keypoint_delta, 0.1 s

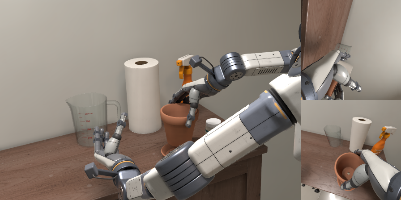R 57 599 1322, -46 87 -19, -38 1 93, 96, tips 16 -8 123, 21 116 118, 3 109 125, -13 104 122, -28 103 103. L -128 532 1141, 9 -62 78, 63 -56 -53, 96, tips 15 12 123, 21 -104 125, 4 -106 125, -12 -106 122, -28 -104 103. Camera 1534, -2 38 92, 100 5 0

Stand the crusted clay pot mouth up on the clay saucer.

R500499500498501505503500495t496529501i496469508m505475502r500497501l500500500 L500500500t500497501i500502501m500503500r500502500l500502501
